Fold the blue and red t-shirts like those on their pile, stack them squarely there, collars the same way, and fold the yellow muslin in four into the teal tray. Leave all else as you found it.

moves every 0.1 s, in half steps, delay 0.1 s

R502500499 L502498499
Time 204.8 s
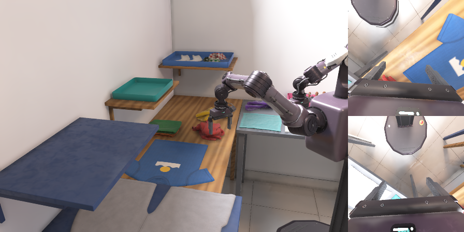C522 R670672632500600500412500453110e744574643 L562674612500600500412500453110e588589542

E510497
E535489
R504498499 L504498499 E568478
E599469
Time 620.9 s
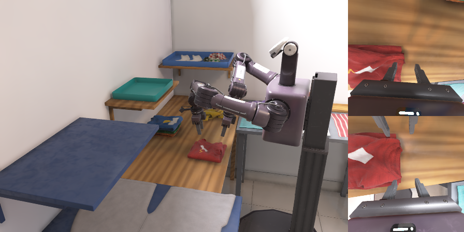C522 R572691641484596523530483594048e605599689 L540692650517598513530482594048e539610569

L499500494500498500500 B500500497
hold
hold
R501502497496500502500 L503502501496500500500
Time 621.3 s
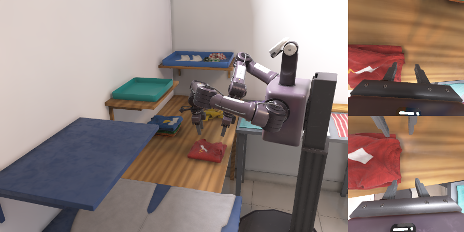C522 R571691642484596523530483594048e606599689 L540692650517598513530482594048e538610568

R498508496490500503500e513498516 L504506500490500503500e515488533
R495514496484500504500e522496525 L504512500484500504500e523480549
R496518493478500505500e526520541 L504518500478500505500e535480565
R495526491473500505500e530544557 L504526500473500505500e546486582
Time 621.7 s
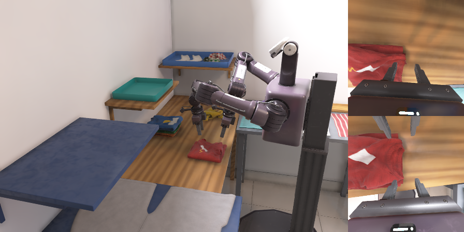C522 R570694641482597514530492595048e608598692 L540694650516599504530492595048e541607574

R495530491470500507500 L504530498471500504500e555494591
R495532491470500507500 L502530495469500505500e562506592
R497532490472500508500 L501530493472500506500e561522585
R500532491482498505500 L502530495482500505500
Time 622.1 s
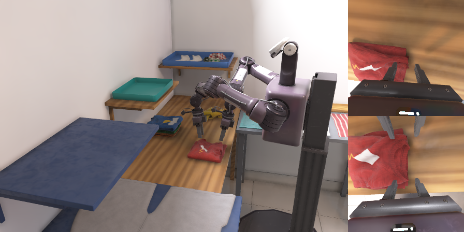C522 R569701639478597493531514594048e616608704 L541701650512597481530514594048e552606592

R501530493 L502528495
R499524494500500500500 L499524494
R499516494 L499518494
R501508497
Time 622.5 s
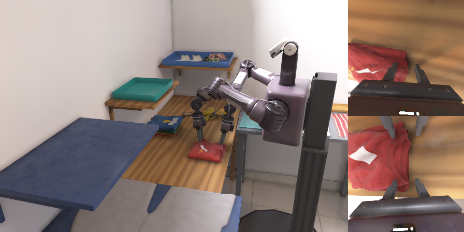C522 R569707638476596488530519594048e618614707 L540707650511597476530520593048e556610599

hold
hold
L503500496
hold
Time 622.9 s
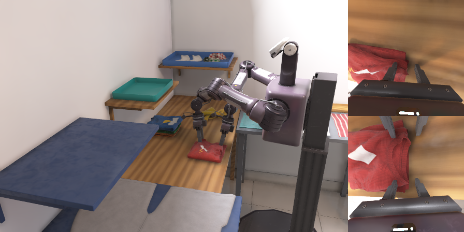C522 R569707638476596488530519594048e618615707 L541707650511597476530520593048e556611599

R501500497 L502502495
R501502497 L502504495
L502506495
L503506496
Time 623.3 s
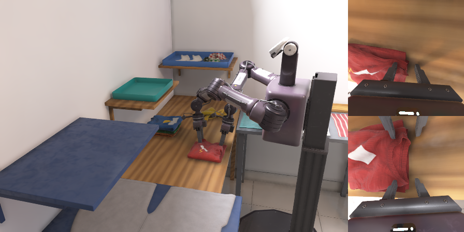C522 R569708638476596488530519594048e618615707 L541708649511597476530519593048e556611599

R499502498 L503506496
L502506495
L502508495
R500500496500500500484 L501506493500500500484
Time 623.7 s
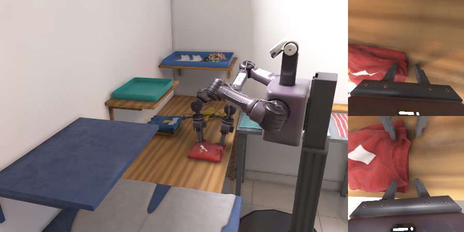C522 R569708638476596488530519594048e618615707 L541709649511597477530519594048e555612599

R498500492 L501506488
R496500488 L499504485
L499504485
R501498493
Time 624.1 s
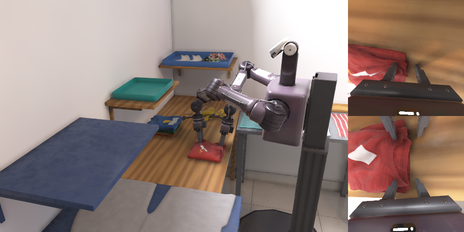C522 R568708637476596487530520593041e617615706 L540709649511597478530518594043e554611597

R500498491500500500483 L501502488498500501481
R499500489 L500502487
L500502491
R498502496500500500491 L501504493500500500491
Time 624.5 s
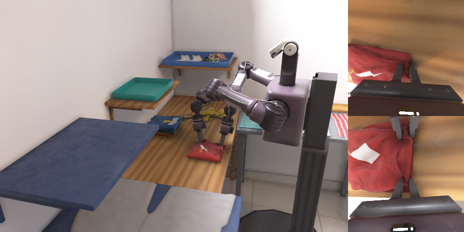C522 R568708635476596487530520593017e615615706 L540709647510597477530519594017e554611596

R498502492500500500491 L499504489500500500491
R498502488502500499495 L500506487500500500495
R497500490 L501506488500500500495
R497502495500500500500 L501506493
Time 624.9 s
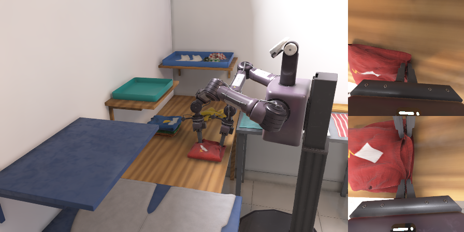C522 R568709634477596488530519594003e614616704 L540709645510597477529520594006e553610595

hold
hold
R499502498 L502504495
hold
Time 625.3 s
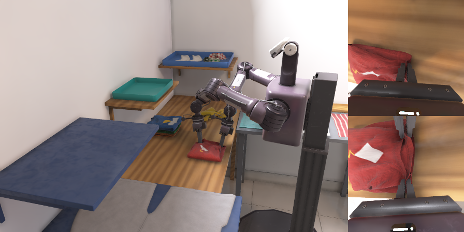C522 R567709634476596488530519594003e613616704 L539709645510597477529520594006e553610595

hold
R501504497
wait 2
R499498498 L500502496502500499500
R501492497503500501500 L500496496
R500484496504500500500 L499488494504500498500
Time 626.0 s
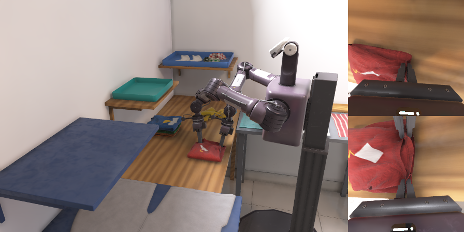C522 R567709634476596488530519594003e613616704 L539708645510597477529519594005e552610594

R500476496506500499500 L498480492505500497500
R502470495505500497500 L496472493507500496500
R501466493507500496500 L499468494507500496500
R499464494508500498500 L499466494506500499500
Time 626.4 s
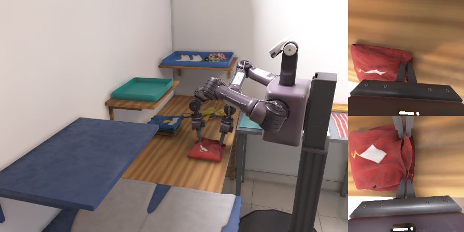C522 R567704633477597491530516594003e612612702 L539705644513597480530515594005e550607590

R498464492508500498500 L498466492506500499500
R500464491508500498500 L500466491507500496500
R500466491508500498500 L499466489507500496500
R498470492505502497500e493470479 L500468491506500499500
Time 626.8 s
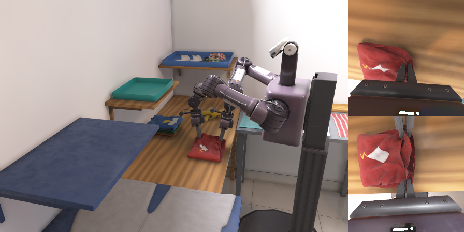C522 R567696632479598497530510595003e610607698 L538697643514598485530510595005e548603584

R498474492505500497500e495464478 L499470494504500500500
R499480494e499470480 L502478495504500498500
R500486496504500500500e500478487 L502484495504500498500
Re498490492
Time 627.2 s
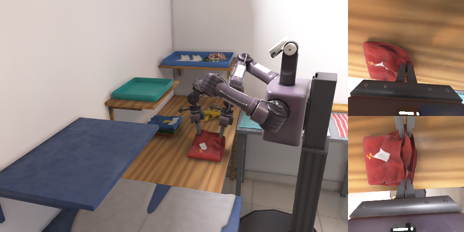C522 R566691630480598500530506595003e609600693 L538691642515598489530506595005e546599579

hold
L502500499
hold
hold
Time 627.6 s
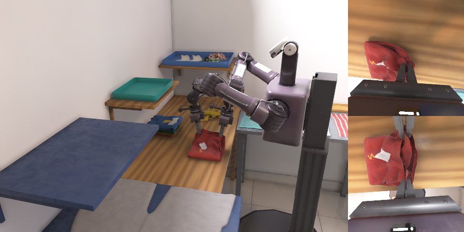C522 R566690630480598502530505595003e608598692 L538691642516598490530505595005e546599578

hold
hold
R503500501
hold
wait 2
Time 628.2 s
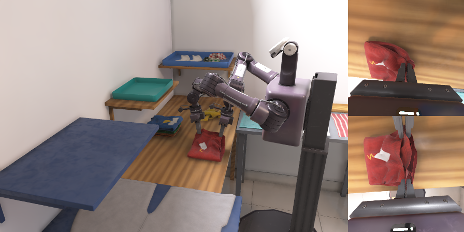C522 R566690630480598501530505595003e609598692 L538691642516598490530505595005e546599578

R504488498502498499500e504486495 L501488497502498499500
R504474500504496500500e510468488 L502474495504494500500
R504460500508492498500e515454481 L503460492509492500500
R505450502510488497500e517456480 L502450490511488499500e497474461
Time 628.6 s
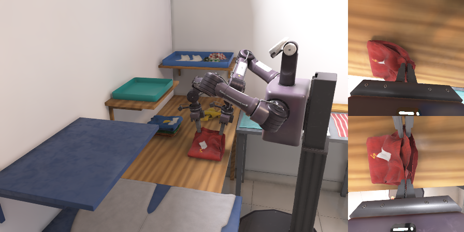C522 R566686631481598504527502596003e611592690 L538686641516599494527501596005e545597574

R507442505512486498500e520452478 L500442491512486498500e502466456
R506438508514484497500e527440470 L501438493514484497500e498472449
R506442511516484496500e528444467 L503440492514484497500
R506446511516484496500e531450468 L503446494514484497500
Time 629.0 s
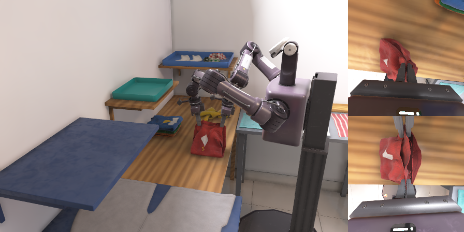C522 R567674632482598510517493598003e615583686 L537674640518598504517492598005e545591565

R505454513515482499500e532452470 L504454498514482497500
R506462515515482499500e527462474 L504460500515482499500
R505470518513480500500e522476486 L505468502514480501500
R504474520513476502500 L504474503513476502500
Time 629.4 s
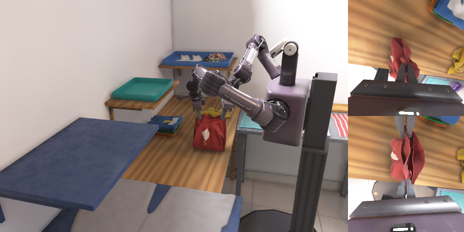C522 R568665635481596519504482598003e622573679 L538665639517597518504481598005e544590554

R503476523514474504500 L505476504513474502500
R502476526514474504500 L506478506513474502500
R502478530513476502500 L505480504513474502500
R500480534513476502500 L506480503514476504500
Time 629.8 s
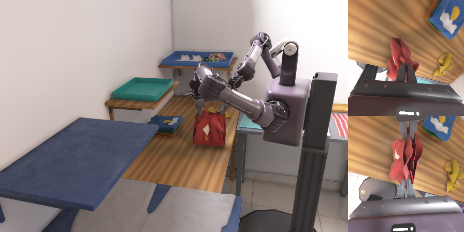C522 R568660640475594524485472595003e627569679 L538660640511595530485472595005e542592545

R501482536514474504500 L507480505514476504500
R501484536514474504500 L506482506513474502500
R500484538514476504500 L506484506513474502500
R500484538513476502500 L507484505513474502500
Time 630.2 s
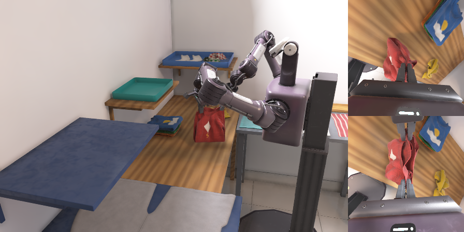C522 R568656648467591527468462587003e634568683 L539656641502592540468462587005e542594539

R499484537513474502500 L506486503511474503500
R498486535512474505500 L507486505512476505500
R497486533510476506500 L506484506510476506500e506490494
R496486531508474507500 L506484506510474506500
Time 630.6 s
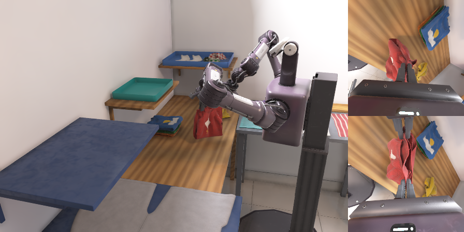C522 R567653657460587528454454576003e641569688 L540653642491587548454454576005e542595535

R494486532508474507500 L506486508508474507500
R494486532506474508500 L506488508506474508500
R493486533506474508500 L507486510505474509500
R491486534507474510500 L509486513505472509500
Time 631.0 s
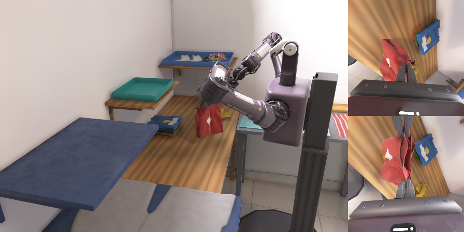C522 R565650664450583524443448563003e650572696 L541650644476584549443447563005e543592537

R488486533507474510500 L508488516506472508500
R488488533506472508500e534552548 L508488516507474510500
R486488534506472508500e531562549 L511488517507474510500
R486488534506474508500e533558541 L512488519506474508500e528462553
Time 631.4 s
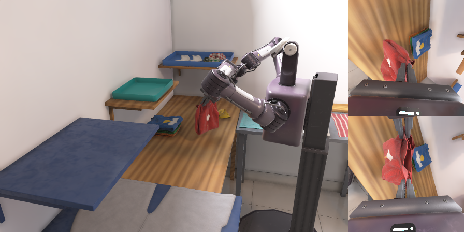C522 R562648671441579516435441548003e659581705 L542648648461579547435440547005e545587545

R486490534507474510500e535550531 L512488519506474508500e541452553
R486490533507474510500 L512488519506474508500e547452554
R486490530506476508500 L511490517506476506500e548458552
R486492525506480506500 L507492514506478506500e547464545
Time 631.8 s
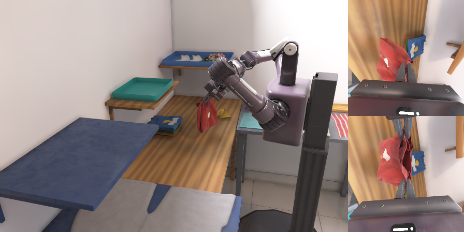C522 R559646679433574508431435532003e667593713 L545646653448575541431435531005e554577556

R489494517505484504500 L505494509503484505500e539474536
R494496510502488504500 L505496504502490504500e528484524
R497496504
hold
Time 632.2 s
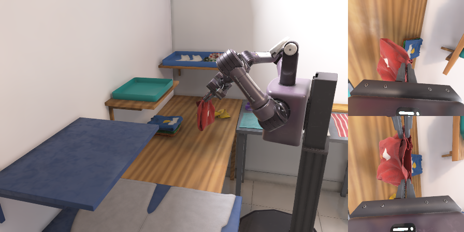C522 R557645684430572502430432523003e671599715 L546645655441572537430432523005e562571564

hold
hold
hold
hold
